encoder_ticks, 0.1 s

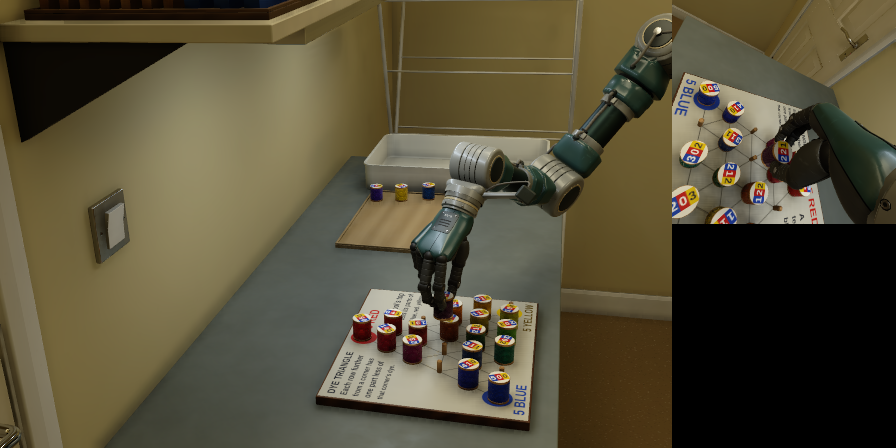R joints 35 20 -11 84 22 -76 3, 670 -218 118, 5 0 -100, 99 9 4, 24, tips 15 27 124, 24 66 125, 7 67 125, -10 43 56, -22 42 51. Torso joints 791. Base. Camera 1589 511 708, -64 -68 -37, -72 69 -4
2447,2274,1926,3004,2301,1186,2081,24,15,27,124,24,66,125,7,67,125,-10,43,56,-22,42,51,791,0,0,2048

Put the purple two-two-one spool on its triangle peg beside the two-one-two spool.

2457,2266,1918,2984,2309,1200,2065,10,15,42,121,23,59,123,6,60,123,-10,43,55,-21,41,51,791,0,0,2048
